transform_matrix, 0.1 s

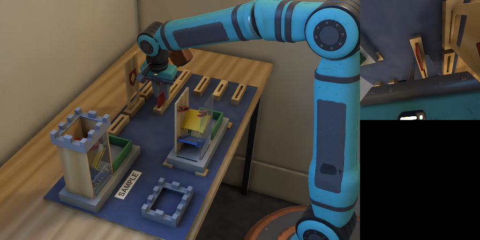R 668 -161 65, 0 -17 -98, 100 4 0, 26. Camera 120 890 842, 33 -73 -60, -91 -42 0
matrix: -0.042 0.999 0.004 0.668 0.984 0.042 -0.173 -0.161 -0.173 -0.004 -0.985 0.065; gripper: 0.026

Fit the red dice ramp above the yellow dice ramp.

matrix: -0.043 0.999 0.004 0.668 0.984 0.043 -0.173 -0.162 -0.173 -0.003 -0.985 0.060
